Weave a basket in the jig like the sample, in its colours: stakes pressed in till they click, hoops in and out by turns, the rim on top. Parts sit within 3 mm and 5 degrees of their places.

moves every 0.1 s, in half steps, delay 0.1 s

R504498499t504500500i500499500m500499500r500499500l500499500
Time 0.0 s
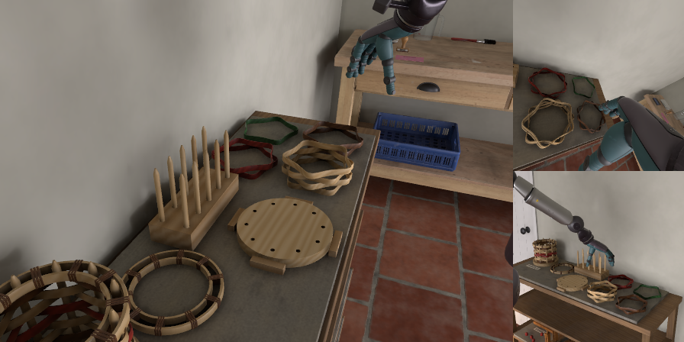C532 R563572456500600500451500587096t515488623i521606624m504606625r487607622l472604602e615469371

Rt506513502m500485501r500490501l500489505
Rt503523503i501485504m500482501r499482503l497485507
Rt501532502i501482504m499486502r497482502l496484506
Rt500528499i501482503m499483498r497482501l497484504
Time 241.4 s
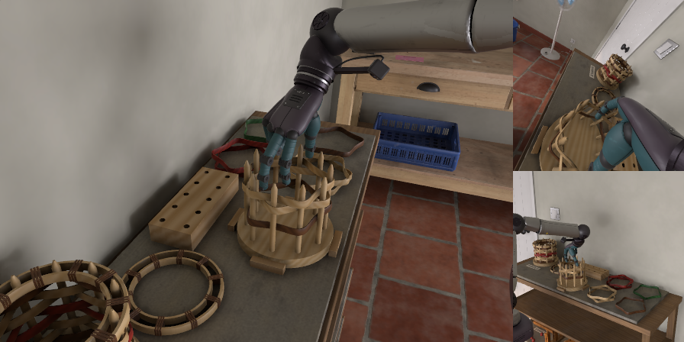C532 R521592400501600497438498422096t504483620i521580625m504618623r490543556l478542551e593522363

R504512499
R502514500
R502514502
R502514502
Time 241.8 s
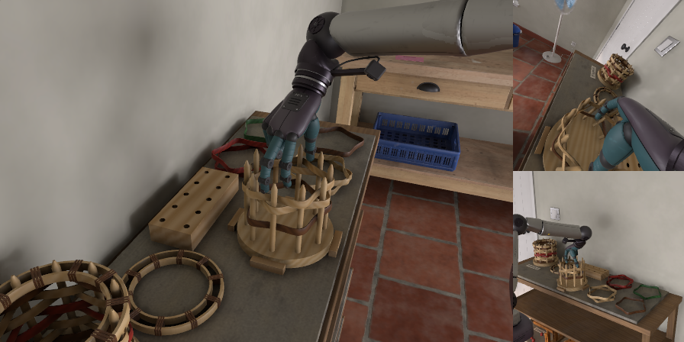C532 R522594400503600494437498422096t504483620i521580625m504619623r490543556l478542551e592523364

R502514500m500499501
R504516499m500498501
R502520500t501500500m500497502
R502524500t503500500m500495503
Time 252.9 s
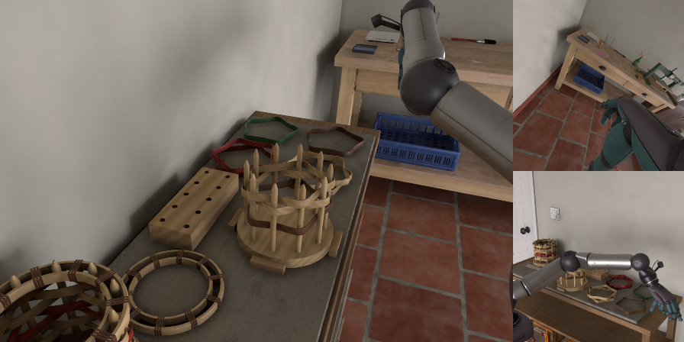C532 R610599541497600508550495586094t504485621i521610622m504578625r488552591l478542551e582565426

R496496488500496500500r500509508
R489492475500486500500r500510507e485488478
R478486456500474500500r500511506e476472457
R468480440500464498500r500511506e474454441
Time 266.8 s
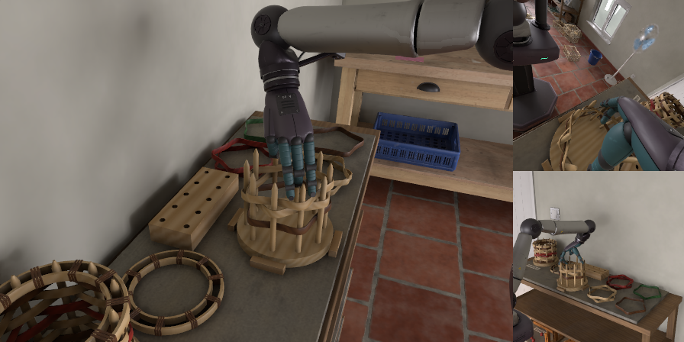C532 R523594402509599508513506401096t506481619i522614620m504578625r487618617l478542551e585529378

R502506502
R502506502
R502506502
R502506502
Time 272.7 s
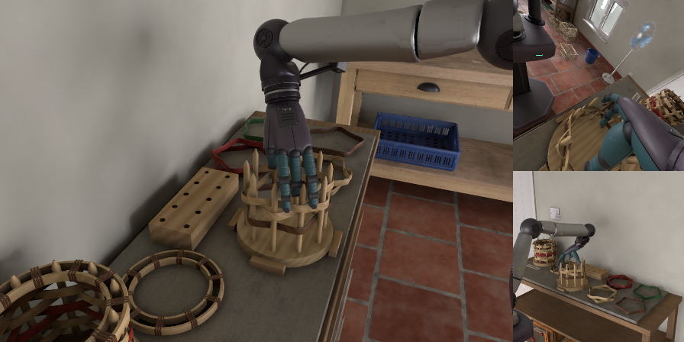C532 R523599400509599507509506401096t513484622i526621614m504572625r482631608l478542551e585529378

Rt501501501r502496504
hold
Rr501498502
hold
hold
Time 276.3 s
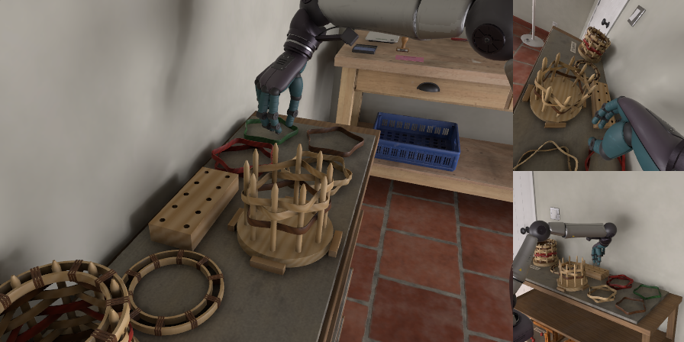C532 R517590441505600500422504438023t515528625i524566625m506566625r490540566l478539559e587530391

R493556566501546504500
R493556566501546504500
R493558566501546504500
R494556561503544504500
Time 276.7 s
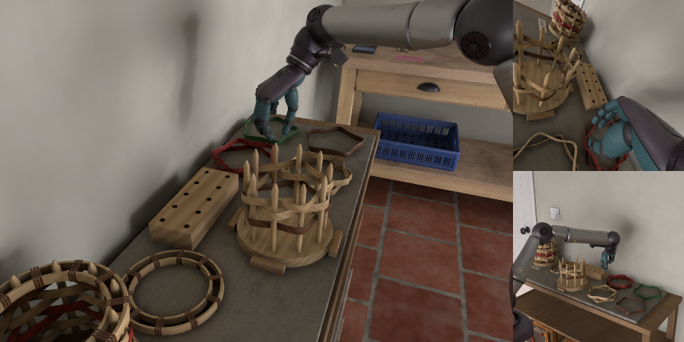C532 R515600452503600499408502462023t515528625i524566625m506566625r490540566l478539559e585532394

R495552551503542506500
R497554539503532504500
R497558527502520502500e481522507
R500552516e481522509
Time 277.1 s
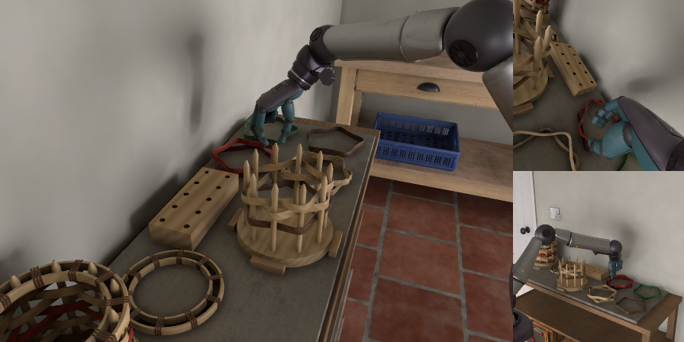C532 R514610461500600500401500486024t515528625i524566625m506566625r490540566l478539559e583535396

R499534508
R502512502500500502500
R502502500
hold
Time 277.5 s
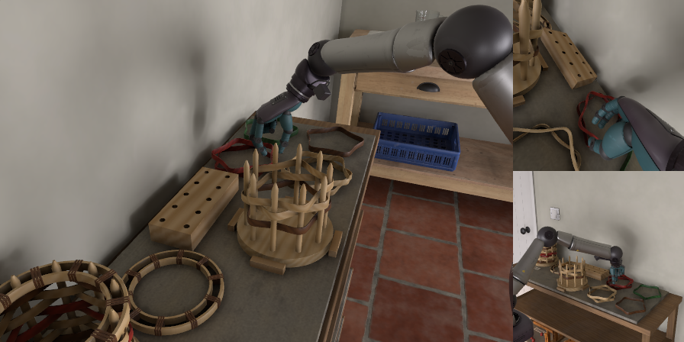C532 R514617464500600500401500489024t515528625i524566625m506566625r490540566l478539559e581538397

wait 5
R502498498
hold
hold
R504506497500502498500t500506500i500496500m500495500
R504514497
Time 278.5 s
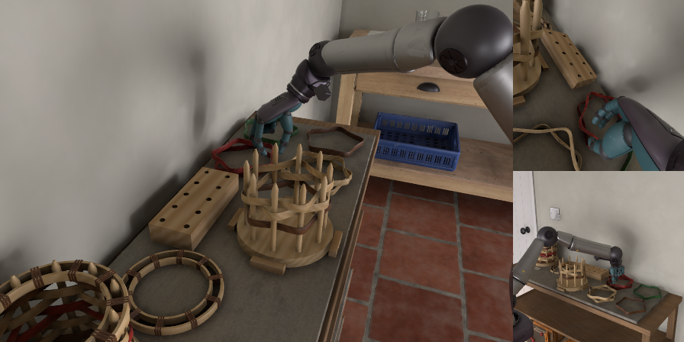C532 R514617463500600500401500489023t515528625i524566625m506566625r490540566l478539559e581538397

R504520497500504498500t500506500i500495500m500495500
R504522499t500505500i500495500m500495500
R502518500t500505500i500495500m500495500
R502512500t499505500i499495500m500494500
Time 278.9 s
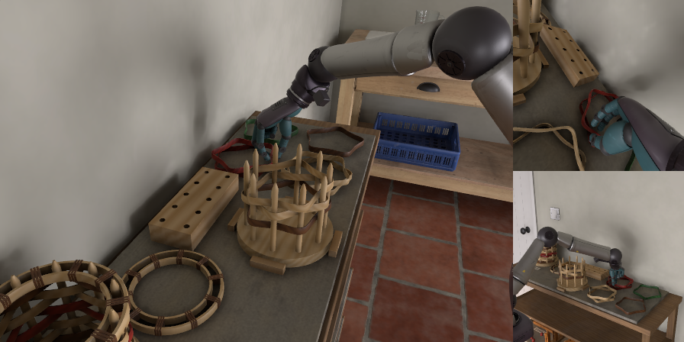C532 R514621463501600500400501491007t516536625i524559625m506558626r490540566l478539559e580538397

R502506500t499505500i499495500m500494500
Rt500505500i500495500m500494500
Rt500501500i500495500m500499500
Rt501510496i499497498m500495497
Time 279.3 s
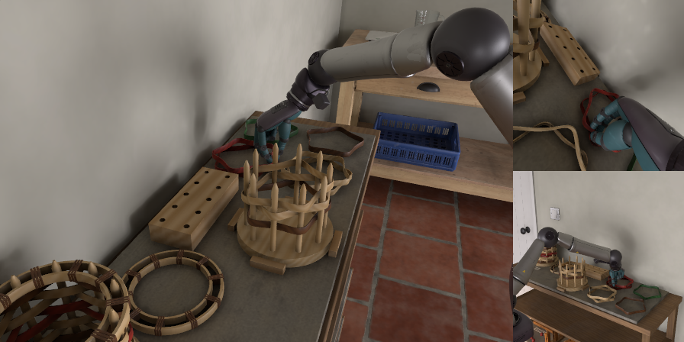C532 R514622463501600500400501491000t515539625i524554626m506554627r490540566l478539559e580539397

Rt503526488i497490495m499489493r500500497l500500498
Rt505539478i496484491m498482489l501500497
Rt506540477i496481491m498480488r500500497
R502494498r500500497l501501497
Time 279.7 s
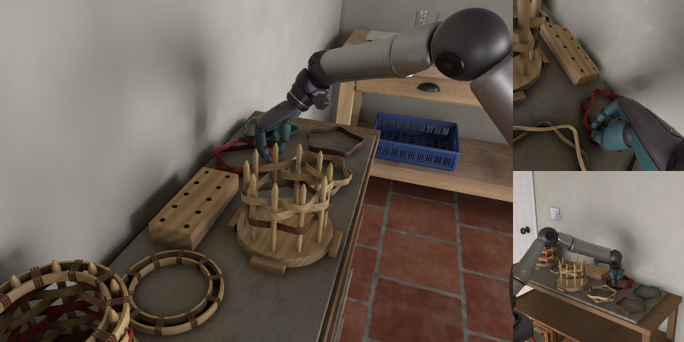C532 R514622463501600500400501491000t515542624i523553625m507553625r491540563l479539557e580539397

R502470498
R501438496i496481490r500500497l500500498
R501402494r499500497l500500498e516476482
R503376492e519472479
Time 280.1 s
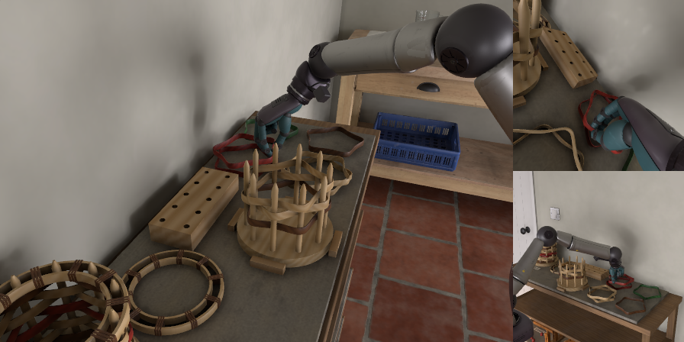C532 R514616463501600500400501491000t515542624i524554625m507553625r491540560l479540554e581537396

R503362492t505538477r500501497l500501498e522472481
R503360490e522474485
R503378475500508500500
R504402457500516500500i495482491r499501499l500501499
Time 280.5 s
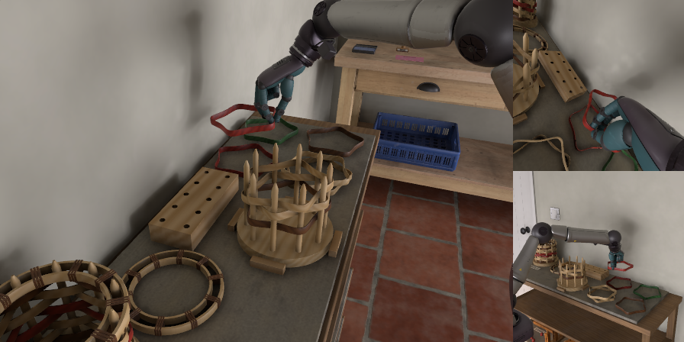C532 R514593461501600500400501492000t515542624i524553625m507554626r490541557l479541552e585532393

R507438429500530502500
R508464410502540502500
R511484398503546504500m498480487r500502499
R510490394503548504500e562456387
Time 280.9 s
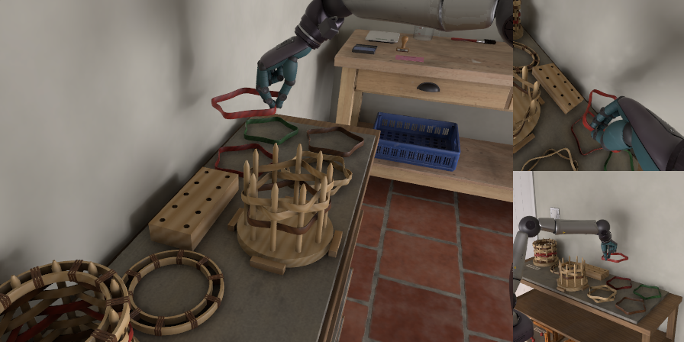C532 R515582447500600501401500513000t515542624i524553625m506554626r490542556l478542551e594522376

R510490394503548504500e564464393
R510490394503548504500e563474397
R510490394503548504500e559484399
R508492392503548504500
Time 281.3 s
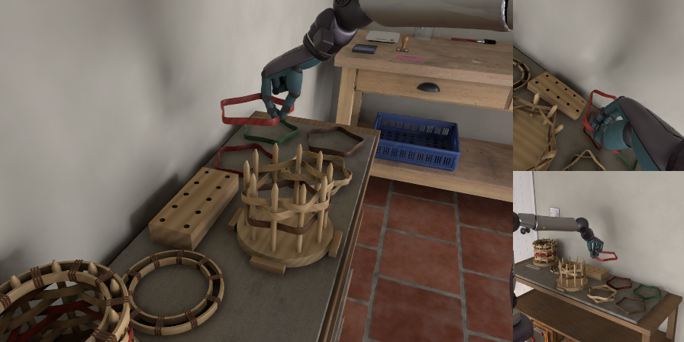C532 R516581431498600502407497538000t515542624i524553625m506553625r490543556l478542551e603517362

R508492390502548502500
R508490390503548504500
R508488392503548504500
R508488392503548504500e502558365
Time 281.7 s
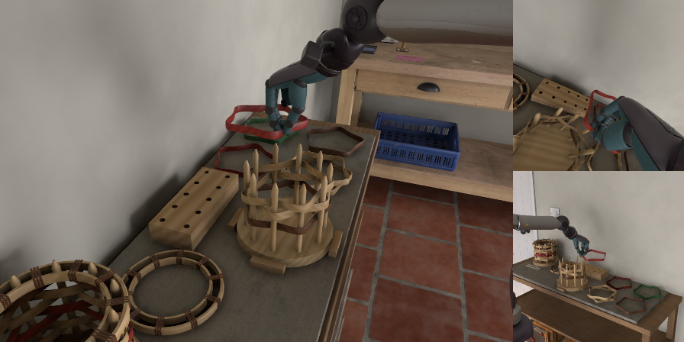C532 R517580413497600504422495562000t515542624i524553625m506553625r490543556l478542551e610518344

R508488392503548504500e496574363
R508490392503548504500
R507492404503548504500
R508500422500544502500
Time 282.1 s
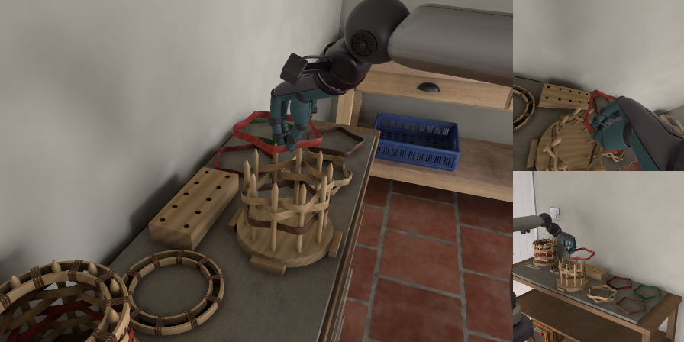C532 R518578395496600507443492582000t515542624i524553625m506553625r490543556l478542551e610528321

R507520443500530500500
R505538459
R505536475
hold
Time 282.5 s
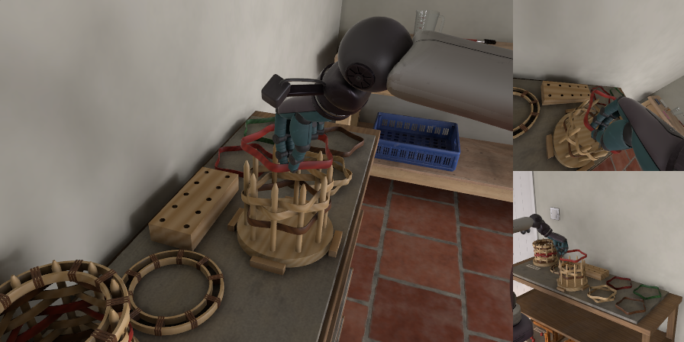C532 R519582385497600508457491590000t515542624i524553625m506553625r490543556l478542551e609539309

hold
hold
Ri495481490m499480488
hold
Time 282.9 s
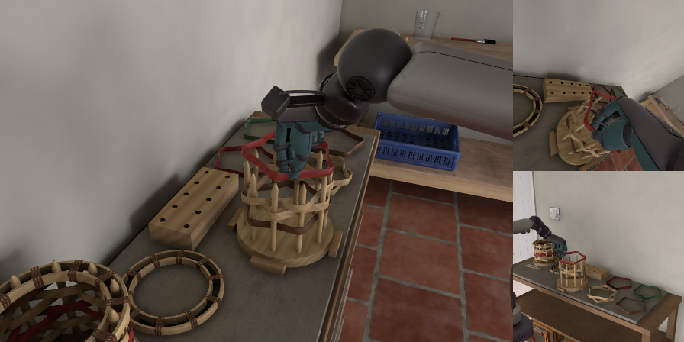C532 R519584384497600508458491590000t515542624i524553625m506553625r490543556l478542551e609540308

hold
hold
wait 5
R506500501502492500500
R510500503502482500500
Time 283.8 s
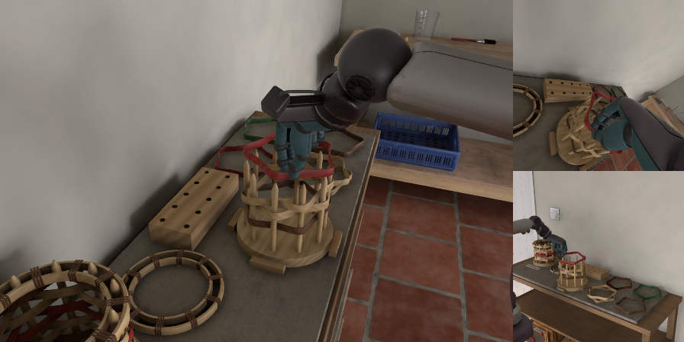C532 R519584384497600508457491590000t515543624i522554625m506553625r490543556l478542551e609540308

R516498502504470499500
R523498503506462499500
R525498503506456499500
R527498505504456499500
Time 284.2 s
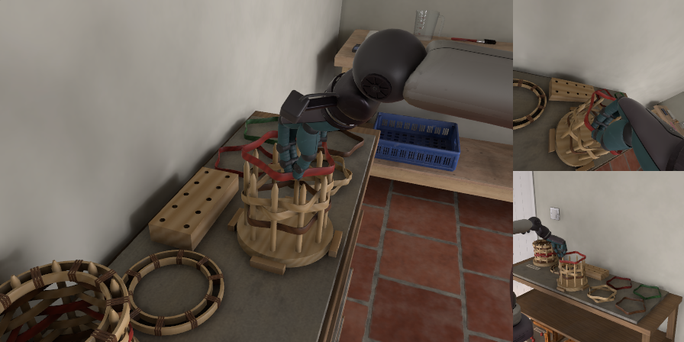C532 R521584384496599510442490581000t515543624i522554625m506553625r490543556l478542551e618533312

R527498507502454500500
R527498508500454500500
R528498512500454500500
R528500514500454500500
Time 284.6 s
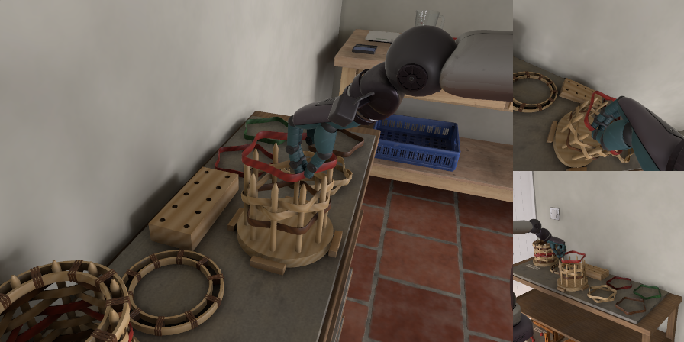C532 R525583385494599510422489562000t515543624i522554625m506553625r490543556l478542551e629522323

R526500517500454500500
R524500517500454500500e549458594
R525502519500456500500e537468580
R523502521500456500500t505537478e520480556
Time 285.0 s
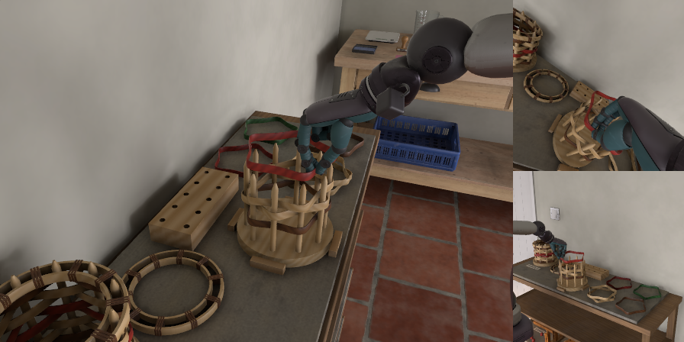C532 R530583387491599508408489538000t515543624i522554625m506553625r490543556l478542551e638514340

R521500521500454500500e507486541
R519500524500454500500e501490538
R517498524500454500500e498490547
R516498526500454500500e497488553
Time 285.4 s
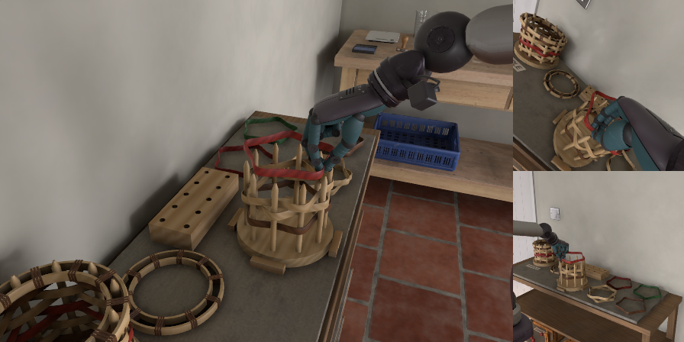C532 R532584390490599505402489516000t515543624i522554625m506553625r490543556l478542551e640512345

R513498524500458500500e495490551
R511500523500464500500e494492545
R510500515500474500500e494494533
R508498511500482500500e497496521
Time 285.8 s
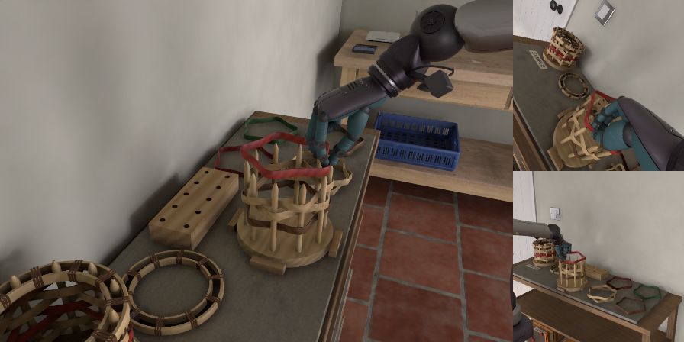C532 R535584394489599503401490491000t515543624i522554625m506553625r490543556l478542551e639510354

hold
hold
hold
hold
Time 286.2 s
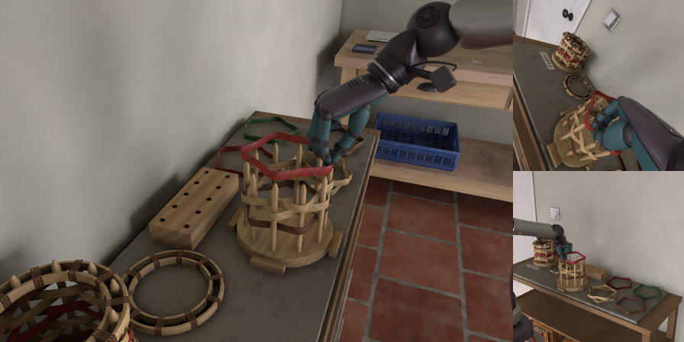C532 R535584395489599502402490483000t515543624i522554625m506553625r490543556l478542551e638510356

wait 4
Rt504537479
hold
hold
R502502502502500502500
R503508504506500503500
R502514502e494502485
R502518502e493502491
R502520502e492500499
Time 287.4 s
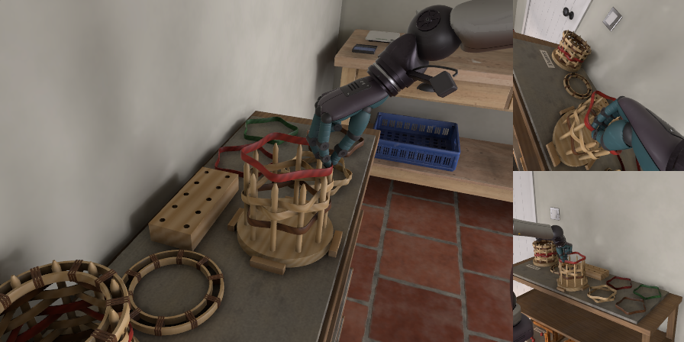C532 R535585395488599504402489483000t515542624i522554625m506553625r490543556l478542551e638510355

R502522502e495498507
R502522502e495498509
R502522502e498498514
R502528502500500498500e500496530
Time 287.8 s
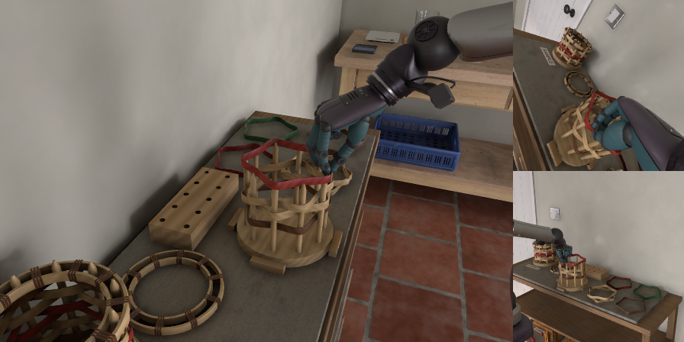C532 R535589396488599505402489483000t515542624i522554625m506553625r490543556l478542551e637510355

R500528502497500496500e506496546
R500520502e505496540
Re505498522
hold
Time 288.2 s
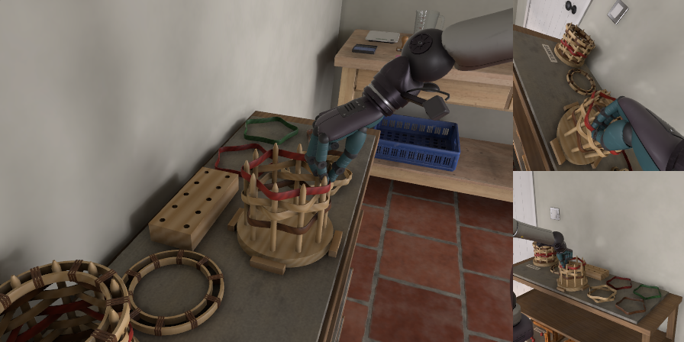C532 R535593396490599504402490483000t515542624i522554625m506553625r490543556l478542551e637509362

hold
hold
R502500500t503537478
R502502500502500500500
R502506500
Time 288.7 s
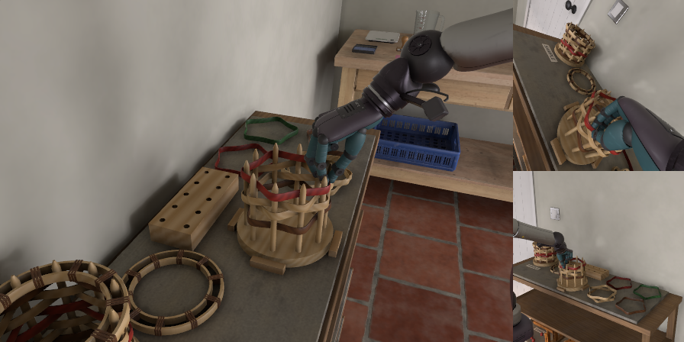C532 R535594396490599504402490483000t514542624i522554625m506553625r490543556l478542551e638509362

R502510500506500497500
R502512500510500497500
R502512498510500497500
R502514498e503500510
